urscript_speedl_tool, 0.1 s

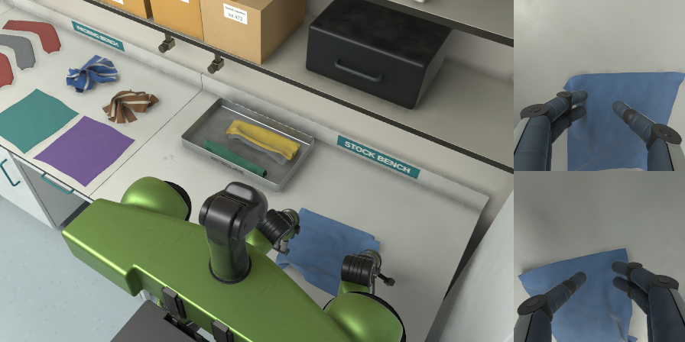R 297 1356 695, 6 99 11, -57 12 -81, 32, tips 0 -25 146, 12 24 147, -12 24 147. L 81 1356 831, 7 99 10, 50 -12 86, 32, tips 0 25 145, 12 -24 147, -12 -24 147. Base. Camera 1437, -1 77 64, 100 1 0

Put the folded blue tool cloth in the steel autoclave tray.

speedl(in_tool([-0.027, -0.118, -0.003, -0.15, -0.01, 0.02]), a=5) # right
rq_move(189) # right
set_thumb([0.000, 0.000, 0.000]) # right
set_index([0.000, 0.000, 0.000]) # right
set_middle([0.000, 0.000, 0.000]) # right
speedl(in_tool([0.007, 0.122, 0.002, 0.19, -0.02, 0.12]), a=5) # left
rq_move(189) # left
set_thumb([0.000, 0.000, 0.000]) # left
set_index([0.000, 0.000, 0.000]) # left
set_middle([0.000, 0.000, 0.000]) # left
set_base([0.000, 0.000, 0.00])
